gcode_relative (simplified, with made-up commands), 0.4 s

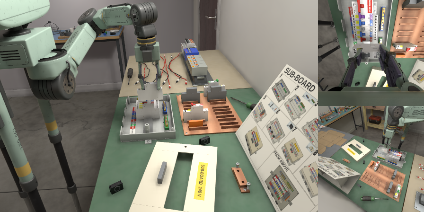R 554 51 168, 1 0 -100, 100 0 1, 44. Base. Camera 587 -812 527, -1 88 -47, 100 -3 -6

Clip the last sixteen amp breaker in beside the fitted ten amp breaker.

G91 G1 X-11.6 Y-2.8 Z-44.1 A0.0 B0.0 C0.0 S34.3
